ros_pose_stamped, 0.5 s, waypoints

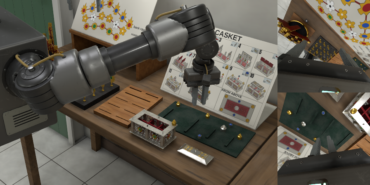R 605 -283 105, -1 0 -100, -89 45 1, 22. L 536 318 287, 0 0 -100, 64 -77 0, 110. Base. Camera -223 -975 788, 54 66 -52, 78 -63 1
right_pose: {position: {x: 0.6053, y: -0.2830, z: 0.1046}, orientation: {x: 0.525, y: -0.851, z: -0.003, w: 0.003}}
right_gripper: {position: 0.0220}
left_pose: {position: {x: 0.5356, y: 0.3184, z: 0.2874}, orientation: {x: 0.940, y: 0.341, z: 0.001, w: 0.002}}
left_gripper: {position: 0.1100}
base: {forward: 0.0000, left: 0.0000, turn_left: 0.000}

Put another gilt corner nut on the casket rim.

right_pose: {position: {x: 0.6636, y: -0.2811, z: 0.0550}, orientation: {x: 0.662, y: -0.750, z: -0.001, w: 0.000}}
left_pose: {position: {x: 0.5355, y: 0.3183, z: 0.2874}, orientation: {x: 0.940, y: 0.340, z: 0.000, w: 0.002}}
